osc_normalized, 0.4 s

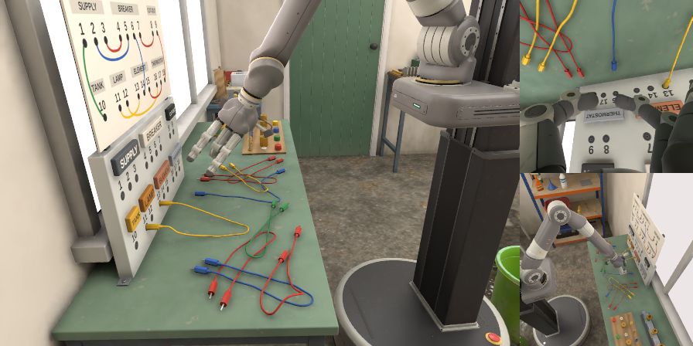R 686 3 129, 51 -15 -85, 37 93 6, 22, tips 0 -24 158, 30 123 159, 0 22 160, -30 125 156. Camera 623 925 479, -5 -91 -41, -100 8 -4

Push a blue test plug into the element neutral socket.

[0.156, 0.057, -0.206, -0.004, -0.012, 0.254, 0.71, 0.000, 0.000, 0.000, 0.000, 0.000, 0.000, 0.000, 0.000, 0.000, 0.000, 0.000, 0.000]
